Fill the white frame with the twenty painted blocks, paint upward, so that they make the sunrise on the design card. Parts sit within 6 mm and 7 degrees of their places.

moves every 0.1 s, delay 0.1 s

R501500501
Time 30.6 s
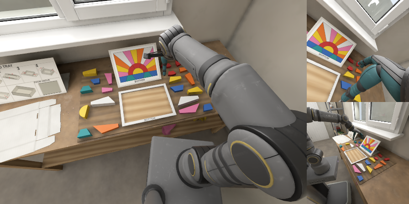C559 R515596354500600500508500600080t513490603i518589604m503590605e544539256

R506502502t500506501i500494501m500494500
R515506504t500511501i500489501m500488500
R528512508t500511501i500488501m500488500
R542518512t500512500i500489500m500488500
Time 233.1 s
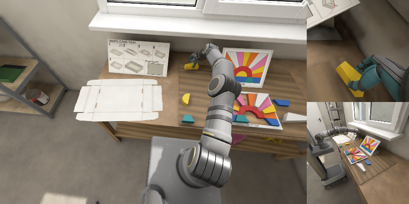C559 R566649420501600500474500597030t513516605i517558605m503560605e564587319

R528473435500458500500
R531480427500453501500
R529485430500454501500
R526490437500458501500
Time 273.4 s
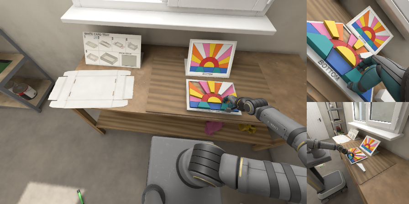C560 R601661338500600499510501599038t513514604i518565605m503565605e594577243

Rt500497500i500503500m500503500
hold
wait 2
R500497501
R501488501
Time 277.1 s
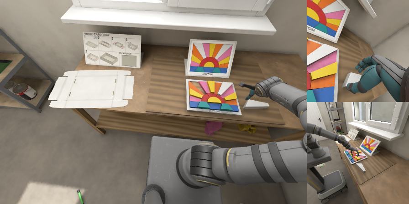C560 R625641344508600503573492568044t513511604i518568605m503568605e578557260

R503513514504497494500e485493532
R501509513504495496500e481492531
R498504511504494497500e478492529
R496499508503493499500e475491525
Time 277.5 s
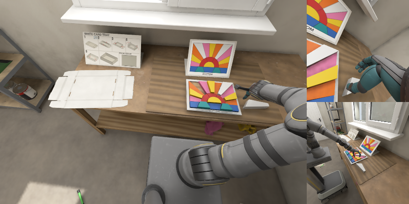C560 R626645348513599509569485571044t513511604i518568605m503568605e573554271

R494494504501494502500e473491521
R493490499500496504500
R494487494498498505500e472491511
R494485489497500505500
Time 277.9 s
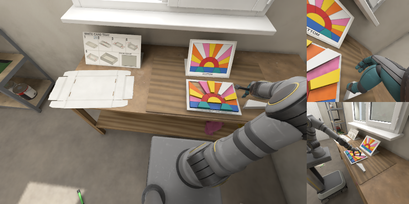C560 R624643349509599511565486575044t513511604i518568605m503568605e564551277

R495484485495502506500
R497484482494504506500
R498485483495505505500
R500487484495505504500
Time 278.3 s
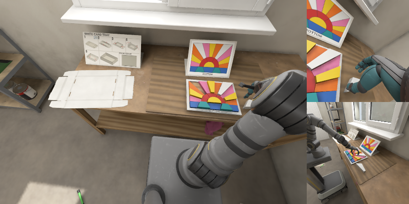C560 R622637343502600504568495573044t513511604i518568605m503568605e555549278

R500489486496505503500
R501492489497504502500
R501495493498503502500
hold
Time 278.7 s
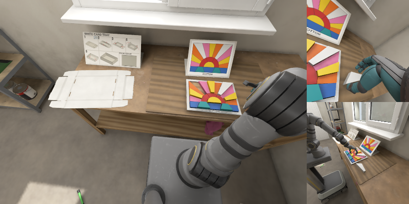C560 R622634339500600501571499570044t513511604i518568605m503568605e552548277

hold
hold
R507505502499495500500m500501500
R516511504499489500500t500495500i500504500m500504500
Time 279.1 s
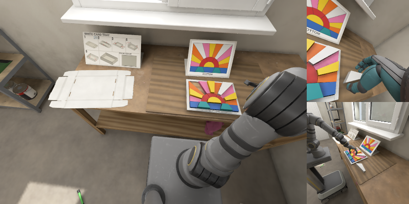C560 R622634339499600500571500570044t513511604i518568605m503568605e553548277

R529520506499480500500
R540527507500473500500i500504500
R550534509501466500500m500502500
R554539510502463499500
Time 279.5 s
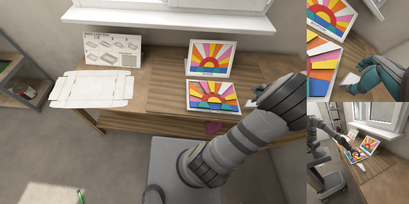C560 R634643341499600498549502587053t513506604i518572605m503572605e568555281

R549540509502466499500
R539538507502473499500
R524531504501483500500
R513524502
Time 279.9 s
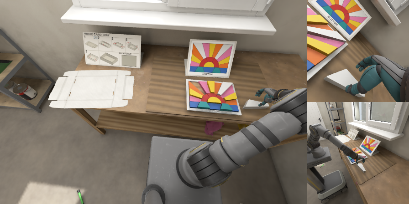C560 R649656343500600500515500599053t513506604i518572605m503572605e587572283

R505514501
hold
hold
R499500500
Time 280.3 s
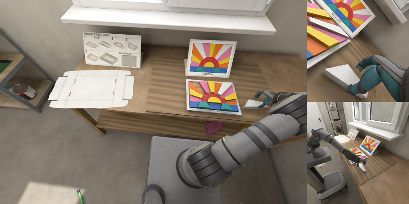C560 R649659344500600500514500599053t513506604i518572605m503572605e589575284

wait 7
R500499500
hold
hold
R500505500
R501510500
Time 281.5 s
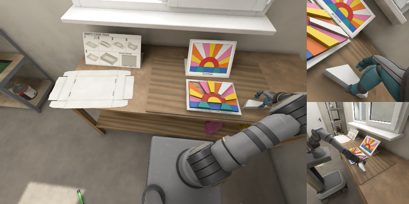C560 R649659343500600500514500599053t513506604i518572605m503572605e589575284

R501513500
R500512500
R500508500
hold
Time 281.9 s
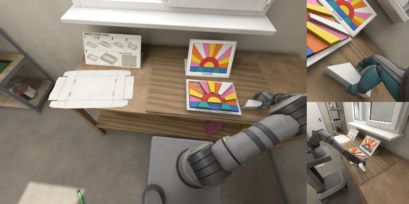C560 R650663343500600500514500599053t513506604i518572605m503572605e590577284

R500501501
hold
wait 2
Rt500504500i500497500m500497500
Rt500506500i500494500m500495500
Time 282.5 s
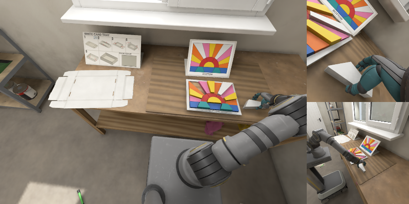C560 R650664344500600500514500599051t513507604i518571605m503571605e590577284

hold
Rt500505500i500495500m500495500
Rt500504500i500495500m500495500
Rt500504500i500495500m500495500
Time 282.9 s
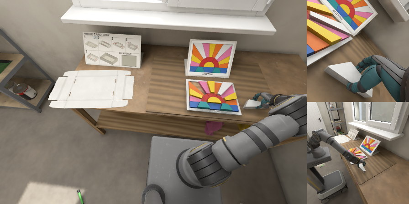C560 R650664344500600500514500599041t513512604i518566605m503566605e590577284

Rt500499500i500500501m500495500
Ri500501500m500495500
Rt500501500i500499500m500499500
Rt500507499i500495499
Rt500512499i500493499m500499499
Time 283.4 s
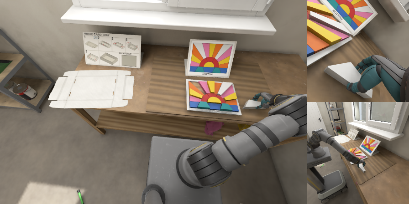C560 R650664343500600500514500599038t513512604i518564605m503563606e590577284

Rt500513498i500493499m500497499
R500498500i500492499m500496499
R500489500
R498478501
R491465504500503499500t501511499
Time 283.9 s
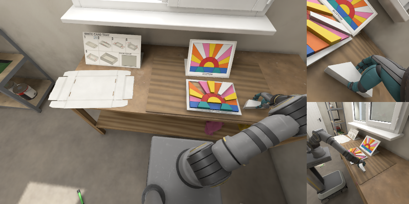C560 R650662343500600500514500599037t513514604i518564605m503563605e589575284

R479458510500507499500
R459465519500514500500
R440479527500521500500
R427492532500525501500
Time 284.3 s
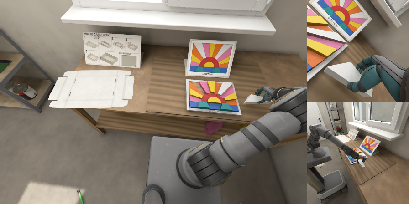C560 R641650348500600500524500597037t513514605i518564605m503562605e578563284

R423497533500527500500
R428499531499525500500
R435499528499523500500e442489523
R440499527500521500500e439496524
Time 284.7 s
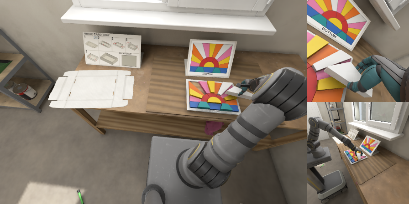C560 R616649358500600499552500585037t513514605i518564605m503562605e559555290

R442499526500521500500e435503525
R442499527500521500500e429510525
R438499528500522500500
R433499531500524499500
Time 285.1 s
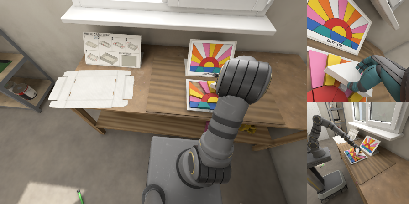C560 R596649367499600499572501570037t513514605i518564605m503562605e536557299

R432502531501524499500
R438508529501522499500t502512498i499492499
R455514521500516499500
R474518512
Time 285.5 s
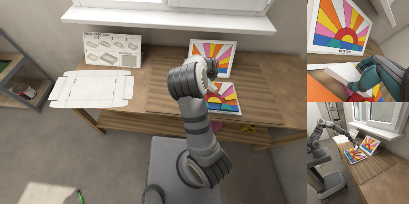C560 R575651377500600500588500548036t513514605i518564605m503562605e513570304

R489515505500504500500
R496510501
hold
hold
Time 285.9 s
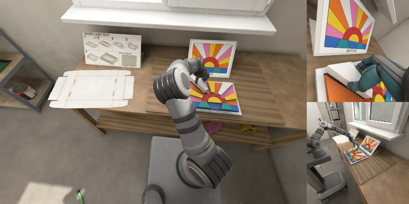C560 R570655379500600500590500543036t514514605i517564606m503562605e511574305

hold
hold
R501499500
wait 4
R501500500500499500500t500511498
R502501500500498501500
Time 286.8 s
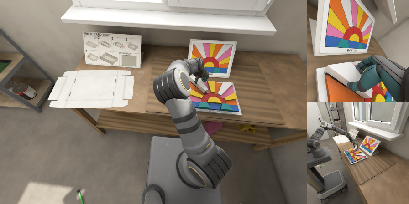C560 R570655379500600500590500544036t514514605i517564606m503562605e511573305

R503503500
R502504500
R501505499500499500500
R501504498
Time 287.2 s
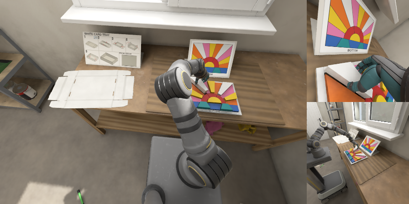C560 R571657379500600500589500545036t513514604i517564606m503562605e512573306

R503504496
R503503496
R503503496
R502504497
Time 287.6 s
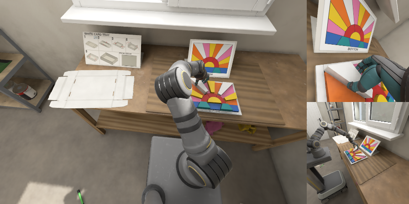C560 R571658378500600500589500546036t513514604i517564606m503562605e512573306

R501505499
R501506500
R501505500
R501505500
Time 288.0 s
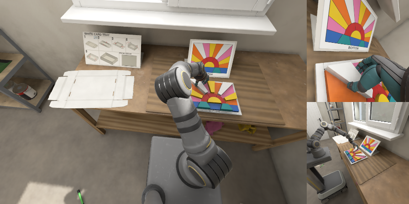C560 R572660377500600500589500546036t513514604i517564606m503562605e512574307

R500504500
hold
hold
hold
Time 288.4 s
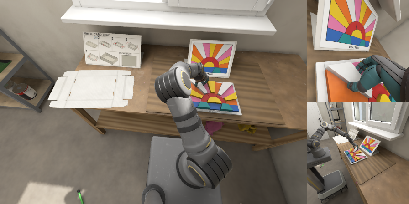C560 R572661377500600500589500546037t513514604i517564606m503562605e512575307

Rt499508499i500494499m500497499
Rt500502500i500498500m500499500
Rt500499500i500501500m500501500
Rt500499500i500502500m500502500
Rt500498500i500502500m500502500
Rt500498500i500503500m500503500
Rt500496500i500504500m500505500
Rt500498500
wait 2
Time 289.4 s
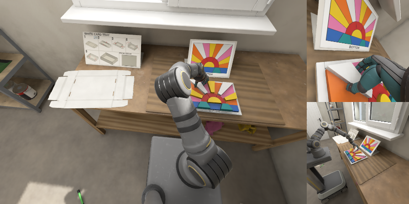C560 R571661377500600500589500546047t513509605i518570606m503569605e512575307

R501498500
R502488499
R505477495500497500500
R517468484500490500500
R531464471500481500500
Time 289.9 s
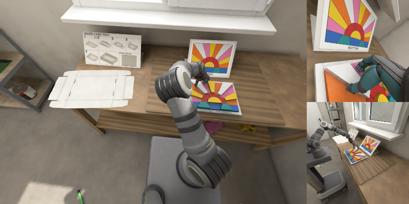C560 R572657377500600500588500547047t513509605i518570606m503569605e514570304

R546466457499473500500
R551470450500468500500
R548475453500469500500
R542477459501473500500e563473448
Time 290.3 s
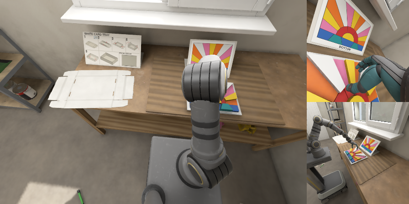C560 R587646362499600499570501572047t513509605i518570606m503569605e537551288

R538477465500476499500e543485457
R540478462500476500500e530491465
R545477458500472500500e525495472
R548476455501470500500
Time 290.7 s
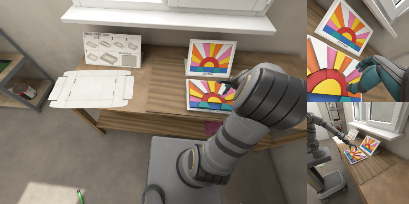C560 R600639349500600499546501589047t513509605i518570606m503569605e550547275

R548478457501470499500
R540486463501475499500
R528497474500483500500
R516504485500491500500
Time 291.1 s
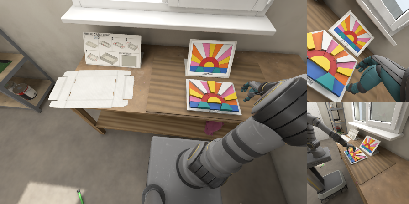C560 R614632336500600501515499599047t513509605i518570606m503569605e556548273

hold
hold
hold
hold
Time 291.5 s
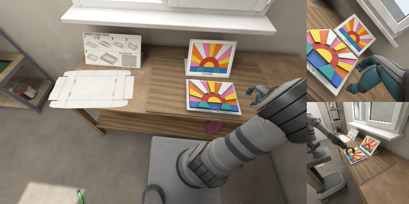C560 R617634333500600501510499600047t513509605i518570606m503569605e558548274

R500500500
hold
hold
hold
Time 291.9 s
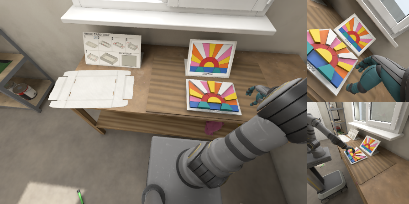C560 R617634333500600501510499599047t513509605i518570606m503569605e558548274

hold
hold
hold
hold
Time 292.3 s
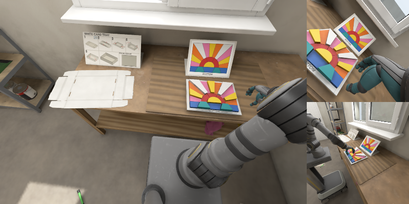C560 R617634333500600501510499599047t513509605i518570606m503569605e558548274

done
